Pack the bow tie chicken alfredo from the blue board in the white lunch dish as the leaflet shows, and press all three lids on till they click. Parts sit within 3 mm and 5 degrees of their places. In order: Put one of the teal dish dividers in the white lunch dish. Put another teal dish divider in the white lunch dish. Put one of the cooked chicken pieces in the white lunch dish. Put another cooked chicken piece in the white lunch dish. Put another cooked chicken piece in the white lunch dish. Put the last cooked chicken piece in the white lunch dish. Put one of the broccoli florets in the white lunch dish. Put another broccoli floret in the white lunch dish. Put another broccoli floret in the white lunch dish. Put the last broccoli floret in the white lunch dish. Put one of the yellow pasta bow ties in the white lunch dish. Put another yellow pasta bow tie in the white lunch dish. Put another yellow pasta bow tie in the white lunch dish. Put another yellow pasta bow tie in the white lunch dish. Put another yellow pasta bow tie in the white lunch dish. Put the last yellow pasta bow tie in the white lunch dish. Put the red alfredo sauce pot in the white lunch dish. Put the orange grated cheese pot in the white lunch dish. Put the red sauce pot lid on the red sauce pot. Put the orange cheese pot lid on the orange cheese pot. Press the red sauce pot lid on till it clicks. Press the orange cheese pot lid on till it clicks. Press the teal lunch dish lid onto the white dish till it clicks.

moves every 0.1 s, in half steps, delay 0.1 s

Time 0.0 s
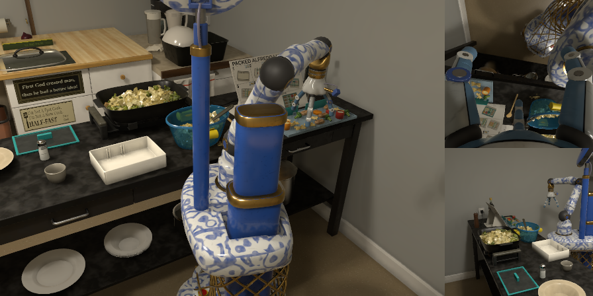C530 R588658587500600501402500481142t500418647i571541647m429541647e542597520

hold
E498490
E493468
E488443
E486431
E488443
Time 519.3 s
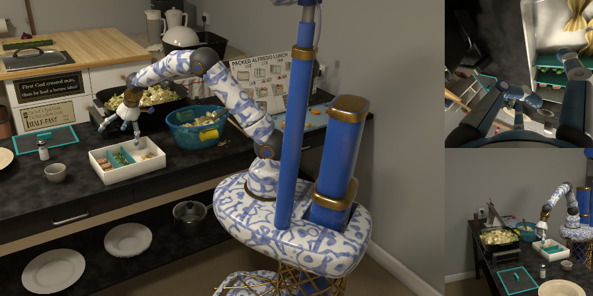C530 R406690609467591525485521403119t500529602i568540647m419547639e490601554

Rm494503497
Rm494503496
hold
Rt500500497m497502498
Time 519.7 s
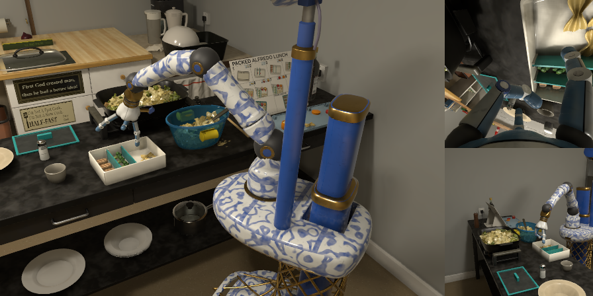C530 R406690609467591525485521403126t500528601i571541647m411551634e490601554

R500502500t500499497
R500520500
R500540500t500500501
R500554500t500501503
R500554500t500501504
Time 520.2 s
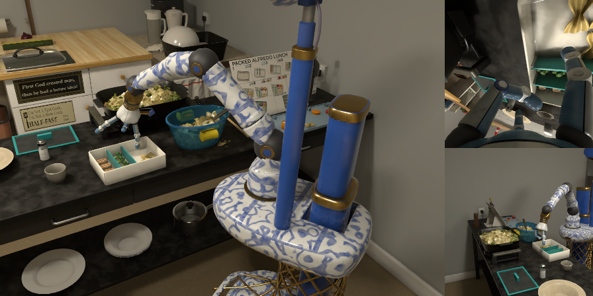C530 R406697609467591525485521403127t500528600i571541647m409552634e488603555

R500542500
R503530500
R506514503
R509504506
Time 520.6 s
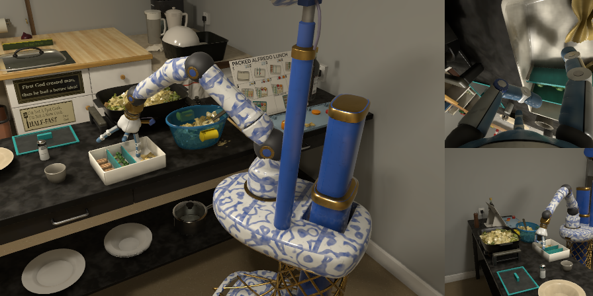C530 R406704609467591525485521403127t500528602i571541647m409552634e486605556

hold
Rt500500501
R499500499t500501502
R499496499t500501504
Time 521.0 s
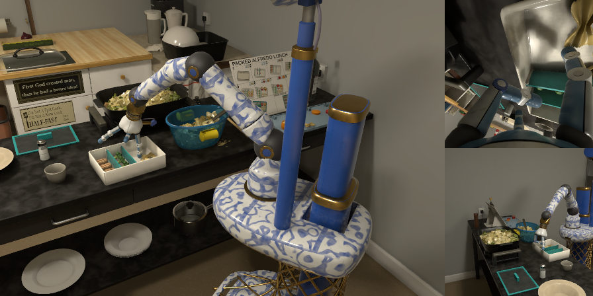C530 R407704610467591525485521403127t500528603i571541647m409552634e487605556

R499468499
R500436500t500500503
R500428500
R500442500
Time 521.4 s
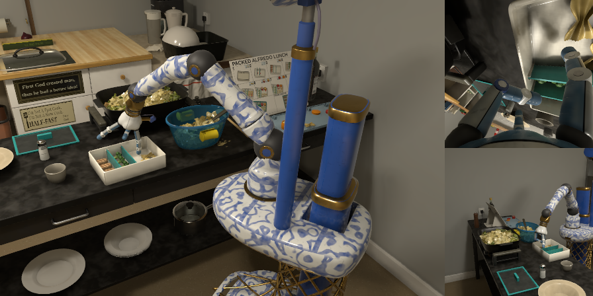C530 R407695610467591525485521403128t500529607i571541647m409552634e490601555

R500466500500500500500
hold
hold
hold
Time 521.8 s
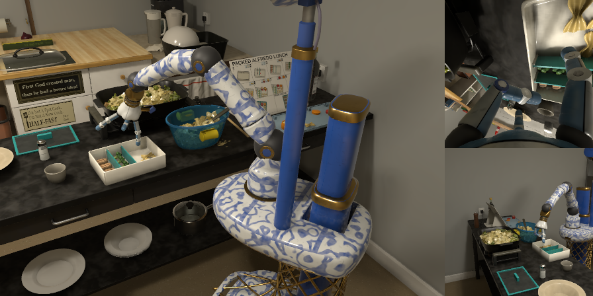C530 R407689610467591525485521403128t500529608i571541647m409552634e491600554

hold
R520480491494504492500
R540458483486508483500e510484487
R551442477480512475500e508488491
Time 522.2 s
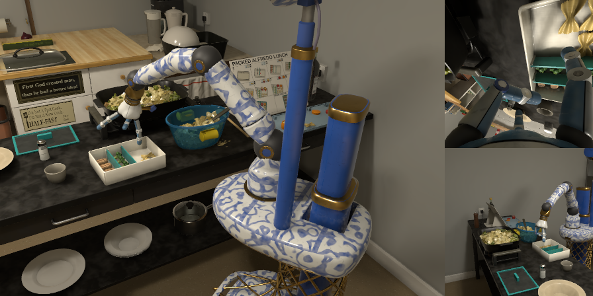C530 R411685608472594522483517403128t500529608i571541647m410552634e492598553

R554438477474514469500e504498501
R556440477472516469500
R555442479473516470500
R544454481480510477500
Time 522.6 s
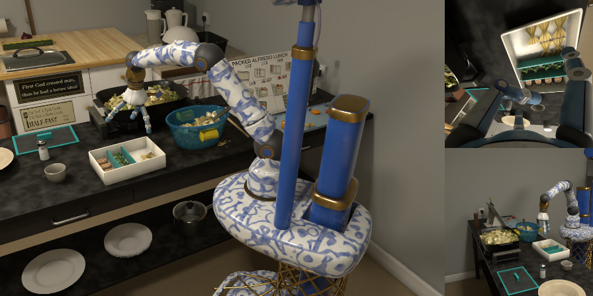C530 R423673603494600506475504403128t500529608i571541647m410552634e494598554

R530470487486506486500
R516484493
hold
hold
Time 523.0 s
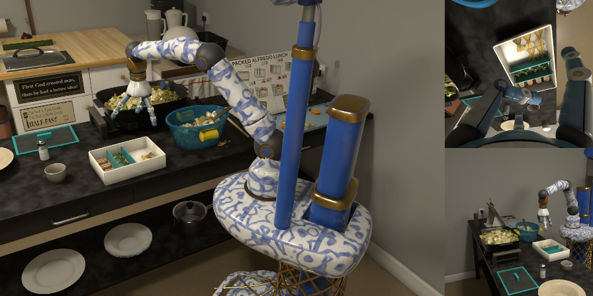C530 R427669601500600500472500404128t500529608i571541647m410552634e494597555

hold
hold
Ri497498500m510494508
Ri483490505m516491511
Ri480489506m518490511
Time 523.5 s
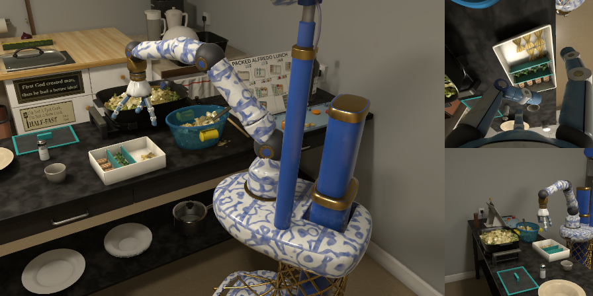C530 R427669601500600500472500404118t500529608i566538648m417548640e494598555

Ri480489504m519489510
Rt500499497i480488502m519489508
Rt500499495i480488500m519489506
Ri480488499m520488505
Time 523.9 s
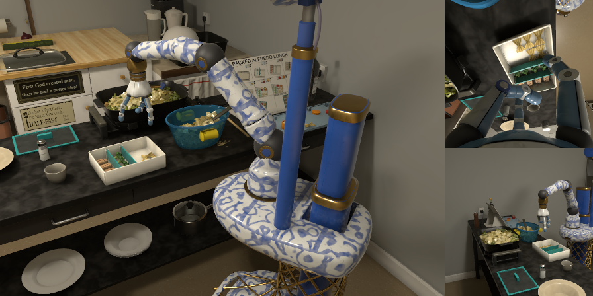C530 R427669601500600500472500404076t500528604i538522652m443533651e494598555

Rt500499496i482489497m520488503
Rt500499496i486492496m520488501
Rt500499496i490494496m520489499
Ri494497497m517490498
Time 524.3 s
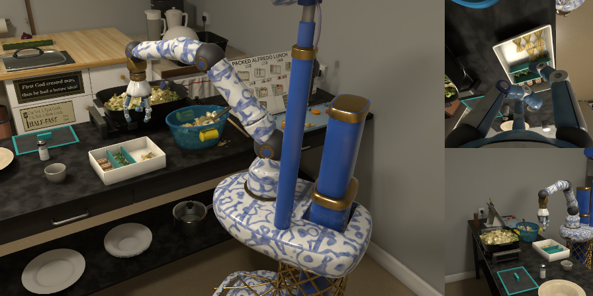C530 R427669601500600500472500404047t500527600i522512649m464521653e494598555

Rm513492497
Ri498499499m510494496
Rm507496496 B498497495
Rt500500501m506497496 B494492487
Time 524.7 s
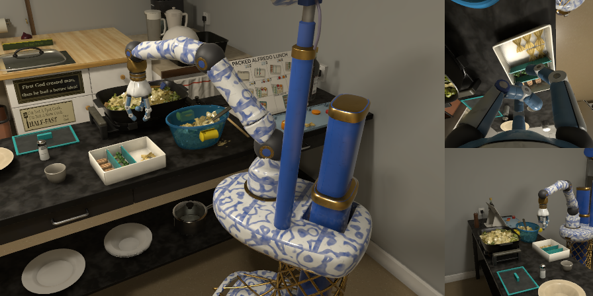C530 R428669601500600500472500404033t500527598i518511647m478512649e495598556

B489486476
R504498501t500501501m502499499 B484481466
Rt500501501 B480476457
Rt500501502 B476471449
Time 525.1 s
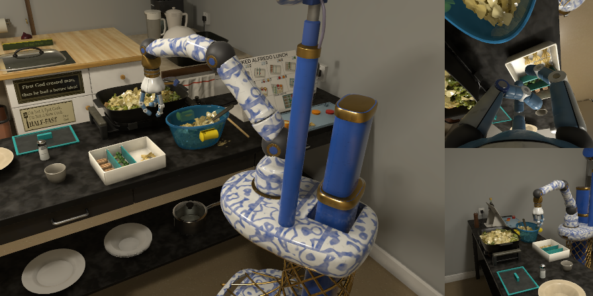C530 R445669616500600500463500407031t500528600i518511647m482511647e507598565

B473467442
Rt500500502 B469464435
B466462431
B465460428
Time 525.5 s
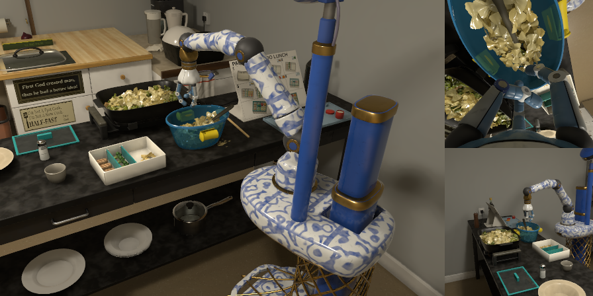C530 R482669641500600500447500415031t500528602i518511647m482510647e534598579

B464458426
B465459426
B465460428
B466461430
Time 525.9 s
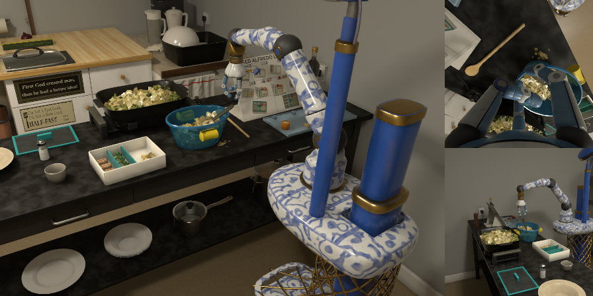C530 R538669662500600500428500431031t500528602i518511647m482510647e569598589

B469463435
B471466439
B474470446
B478474454
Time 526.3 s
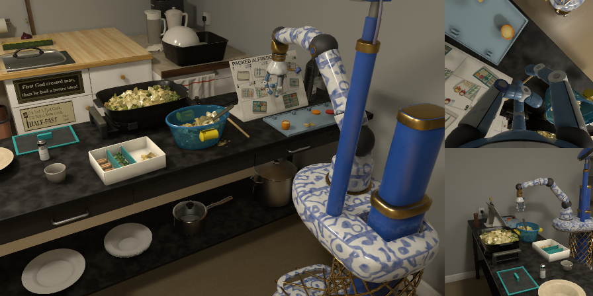C530 R575669669500600500418500443031t500528602i518511647m482510647e598598591

B483479463
B487484472
B492490483
B497495493
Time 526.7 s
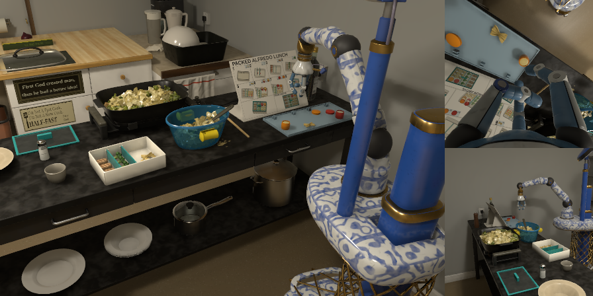C530 R596669670500600500413500450031t500528603i518511647m482510647e612598590

hold
hold
hold
R514526510500504500500
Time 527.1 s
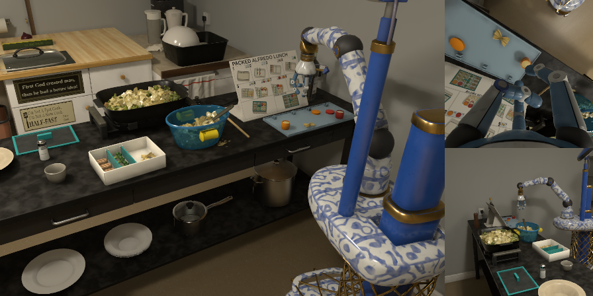C530 R597669670500600500413500450031t500528602i518511647m482510647e613598590

R528556522500506500500
R540574530500510500500
R542578533500512500500
R544582535500514500500
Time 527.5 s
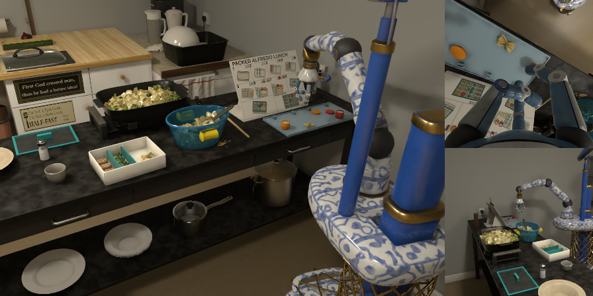C530 R604683675500600499410500456031t500528603i518511647m482510647e614603597

R542578535502514500500
R532560524502510500500
R522540516
R510520508
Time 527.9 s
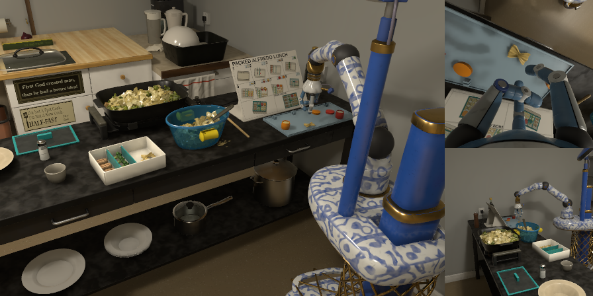C530 R610696681500600499407500462031t500528602i518511647m482510647e616610604

hold
hold
hold
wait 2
R502500500
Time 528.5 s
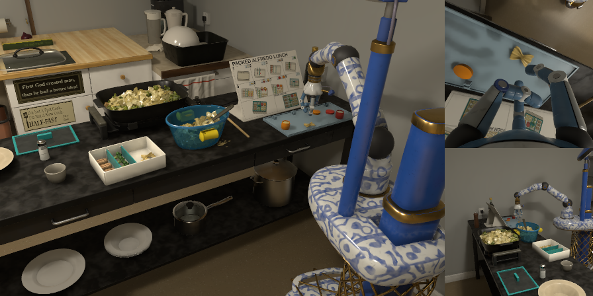C530 R611697682500600500407500462031t500528602i518511647m482510647e616610604

R504500500
hold
hold
hold
R508524492t500500499
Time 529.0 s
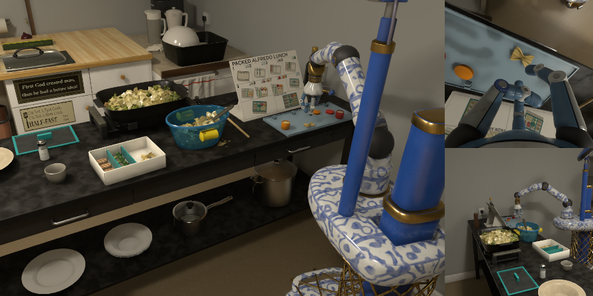C530 R611697682500600500407500462031t500528602i518511647m482510647e617610604

R516548486
R516558488t500500501
R508550494t500500501
R502536498
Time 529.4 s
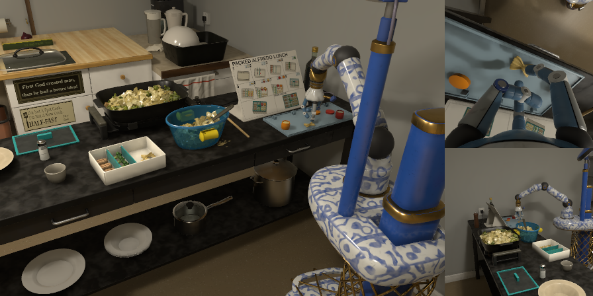C530 R614707680500600500407500462031t500528602i518511647m482510647e617612605

R500522500
R500512500t500500499
R500510500
R500508500
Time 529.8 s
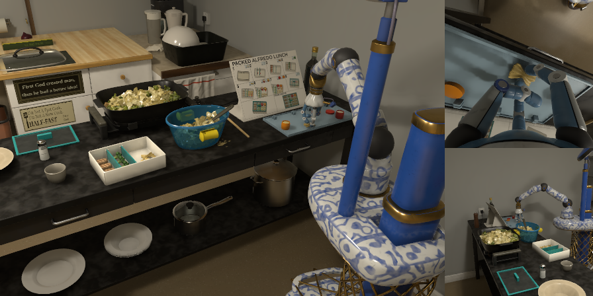C530 R614711680500600500407500462031t500528602i518511647m482510647e617613607

Rt500500501
hold
hold
hold
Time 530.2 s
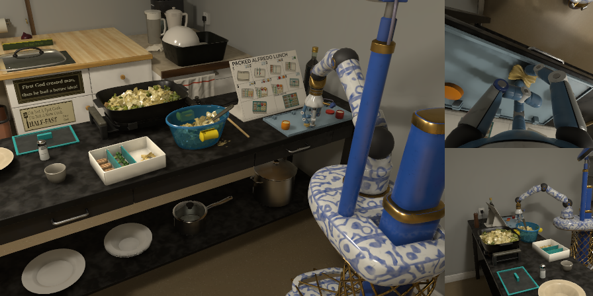C530 R614712680500600500407500462031t500528603i518510647m482510646e617613607

R500500500t500500499
Ri500500499m500501501
hold
Rm499501501
R500500498i500500501
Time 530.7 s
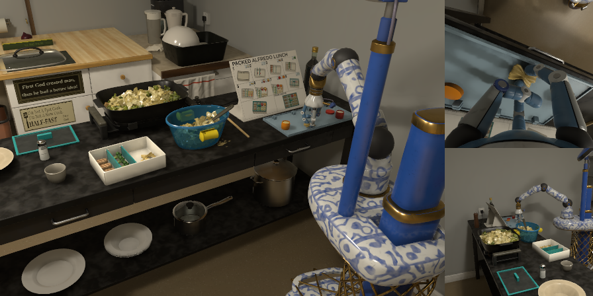C530 R614712680500600500407500462030t500528602i518510646m482510647e617613607

Rm499502500
R500500500m499502500
Rm499502499
R500500500
Rm500499500
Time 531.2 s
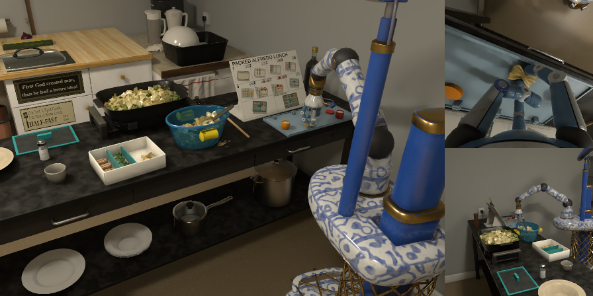C530 R614712680500600500407500462032t500528602i518510647m481512646e617613606

hold
R500500502
Ri501501499
hold
hold
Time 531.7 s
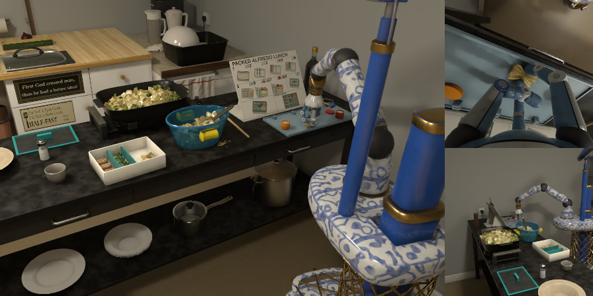C530 R614712680500600500407500462032t500528602i519511646m482511646e617613607

Rm501499500
Ri500500501
R498500500
Rm501499501
Rm500500501
Ri499499500m499501500
Rm498502500
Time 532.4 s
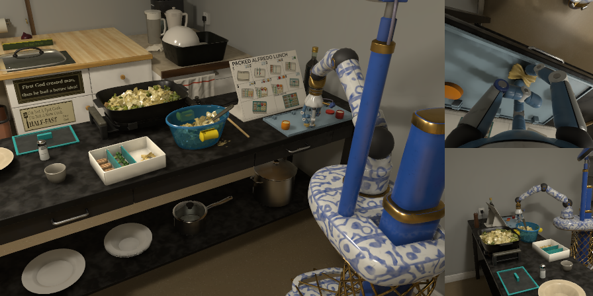C530 R614712680500600500407500462030t500528602i518511647m483510647e617613607

Ri497498500
Rm503499500
Ri497498500
Ri497498500
Ri497498500m503498500
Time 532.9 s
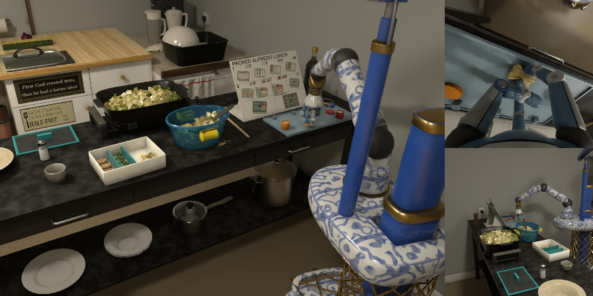C530 R614712680500600500407500462027t500528602i515509647m484509647e617613607

Ri496498500
Ri496498499m503498500
Ri496499499m503498500
Ri496499498m504498500
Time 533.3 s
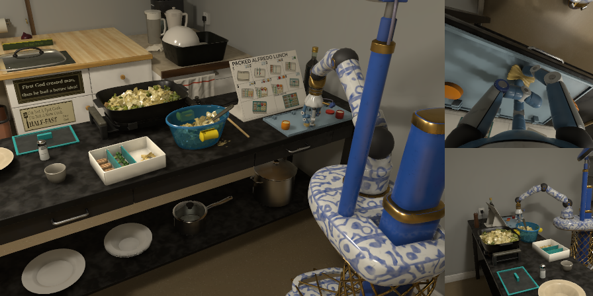C530 R614711680500600500407500462025t500528602i514507647m485508647e617613607

Ri496500498m504498499
Ri497501498m505498498
Ri497502499
Ri497503499
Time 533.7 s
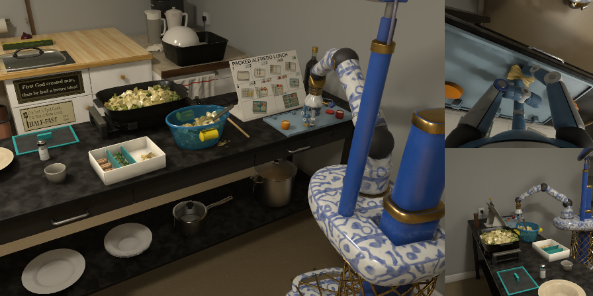C530 R614711680500600500407500462024t500528602i514508647m486507647e617613607

hold
R500480498i495501498
R498448498i495499498
R490420494500504500500i494497497
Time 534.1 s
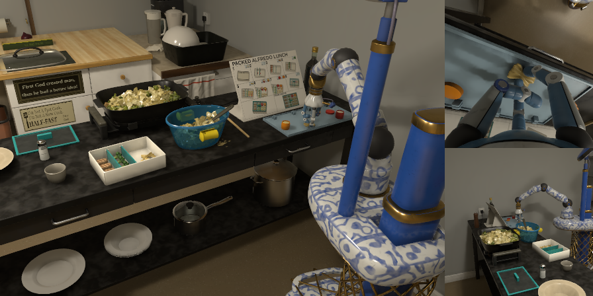C530 R614709680500600500407500462025t500528602i514510647m486507647e617611605

R480408490500510500500
R470406486500514498500
R464406484498518498500
R462410480498520500500
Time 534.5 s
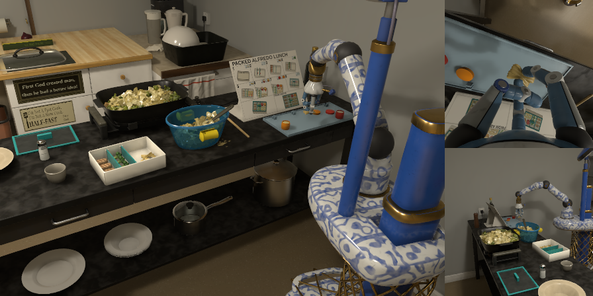C530 R609690677500600501405501470024t500528602i513508646m486507647e616604598

R462412480500520500500
R462414480500518500500
R462414482498516500500
R470430484498512500500
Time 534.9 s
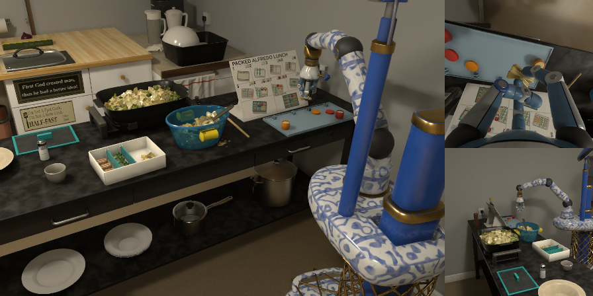C530 R601671673500600501401500483024t500528602i513508646m486507647e613599592

R478450488498508500500
R488474494
R496490500
hold
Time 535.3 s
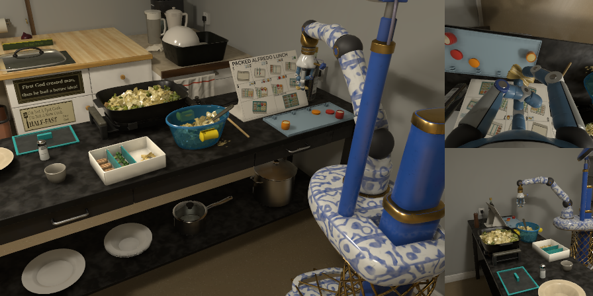C530 R597662670500600500401500488024t500528602i513508646m486507647e613598591

R500500500
hold
hold
hold
B502502504
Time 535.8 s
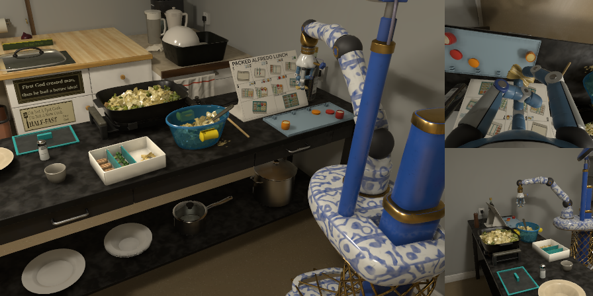C530 R597662670500600500401500488024t500528602i513508646m486507647e613598591

B506508513
B511516525
B516523537
B521530548
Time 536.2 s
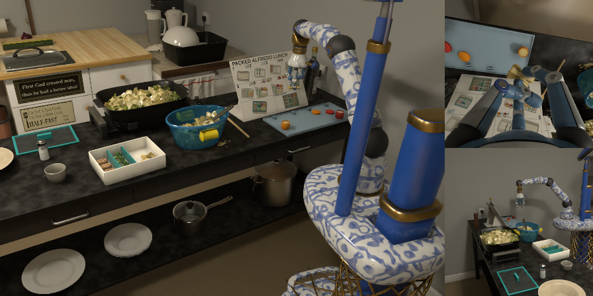C530 R580662670500600500402500481024t500528602i513508646m486507647e601598592

B524536558
B527542566
B530546572
B532549577
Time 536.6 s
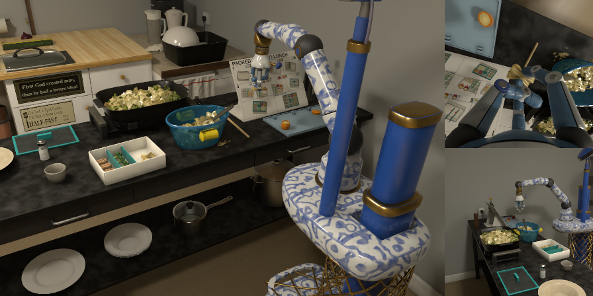C530 R534662662500600500407500463024t500528602i513508646m486507647e570598590

B532551580
B532551580
B532550578
B531547573
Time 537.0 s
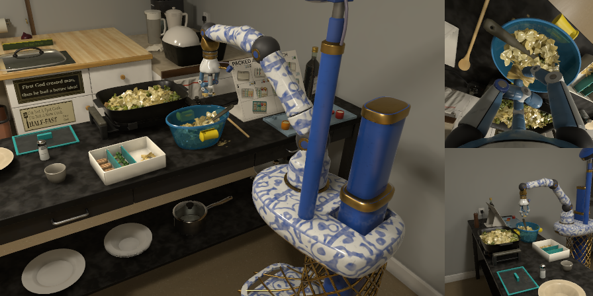C530 R480662641501600500418500443024t500528602i513508646m486507647e532598579

B529544569
B525539562
B522533552
B518526541
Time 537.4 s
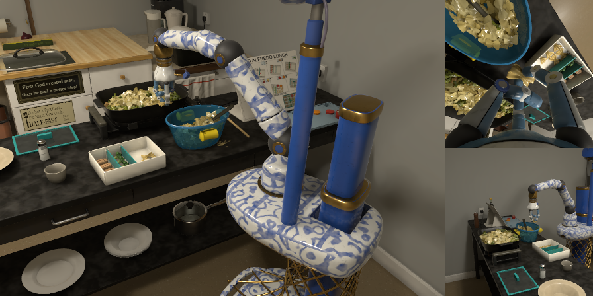C530 R443662616501600500430500429024t500528602i513508646m486507647e505598564

B513519530
B508511517
hold
hold
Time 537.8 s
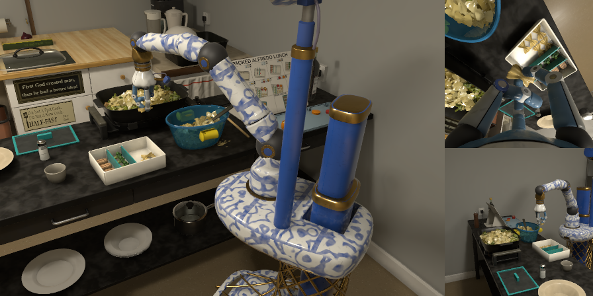C530 R431662607501600500434500425024t500528602i513508646m486507647e496598558

hold
hold
hold
hold
